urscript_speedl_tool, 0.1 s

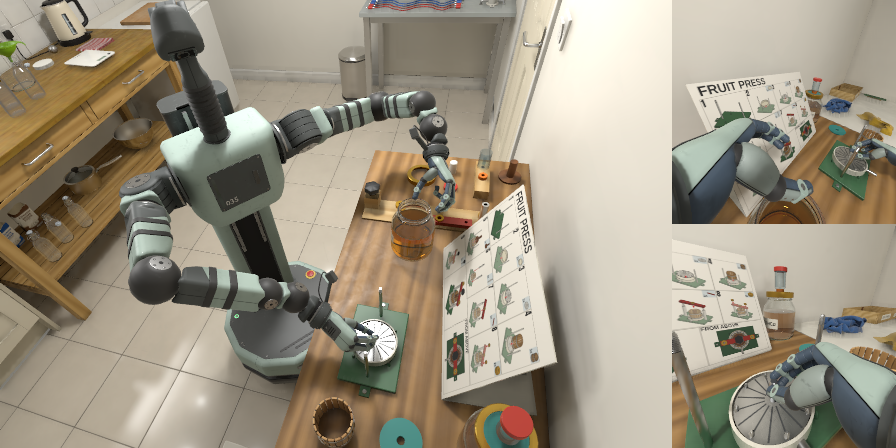R -2 835 400, 75 65 15, 32 -15 -94, 4, tips 13 29 105, 20 47 106, 5 46 105, -9 36 47. L 159 676 669, -57 57 -59, -72 -1 69, 56, tips 13 -5 104, 20 -73 105, 6 -73 105, -8 -34 55. Base. Camera 894, -7 74 67, 99 10 0

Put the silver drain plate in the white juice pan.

speedl(in_tool([-0.025, 0.003, 0.023, 0.00, 0.00, 0.00]), a=5) # right
rq_move(255) # right
set_thumb([0.000, 0.000, 0.000]) # right
set_index([0.000, 0.000, 0.000]) # right
set_middle([0.000, 0.000, 0.000]) # right
set_ring([0.000, 0.000, 0.000]) # right
speedl(in_tool([0.000, 0.000, 0.000, 0.00, 0.00, 0.00]), a=5) # left
rq_move(79) # left
set_thumb([0.000, 0.000, 0.000]) # left
set_index([0.000, 0.000, 0.000]) # left
set_middle([0.000, 0.000, 0.000]) # left
set_ring([0.000, 0.000, 0.000]) # left
set_base([0.000, 0.000, 0.00])
